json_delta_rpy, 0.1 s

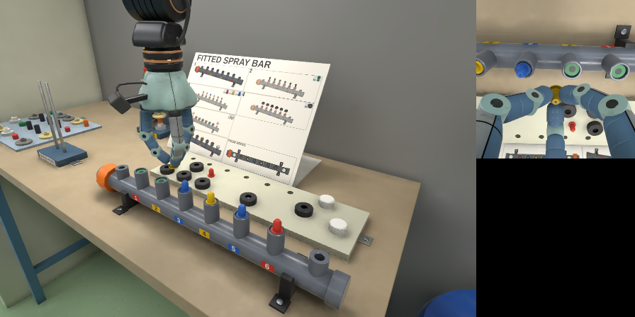R 428 73 136, 0 0 -100, 47 88 0, 8, tips 0 -12 146, 11 6 146, -10 5 147. Base. Camera 118 -289 353, 73 52 -43, 58 -81 1

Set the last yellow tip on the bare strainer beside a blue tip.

{"arm": {"position": {"x": -5.3, "y": 6.2, "z": 0.6}, "rotation": {"roll": -0.2, "pitch": 0.3, "yaw": -0.4}, "grip": 0.00}}
